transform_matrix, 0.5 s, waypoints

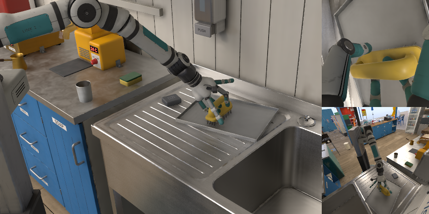R 367 -758 66, 6 -64 -77, 39 72 -57, 29, tips 0 -24 147, 113 -37 129, 13 17 146, -13 18 147, -113 -37 129. Camera -978 -632 836, 87 7 -49, 4 -100 -7
matrix: -0.920 0.388 0.055 0.367 0.266 0.721 -0.640 -0.758 -0.288 -0.574 -0.767 0.066; gripper: 0.029; thumb: 0.000 -0.024 0.147; index: 0.113 -0.037 0.129; middle: 0.013 0.017 0.146; ring: -0.013 0.018 0.147; little: -0.113 -0.037 0.129

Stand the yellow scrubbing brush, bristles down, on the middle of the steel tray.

matrix: -0.919 0.390 0.058 0.367 0.267 0.724 -0.636 -0.758 -0.290 -0.569 -0.770 0.066; gripper: 0.059; thumb: 0.000 -0.035 0.147; middle: 0.025 0.035 0.147; ring: -0.020 0.027 0.147
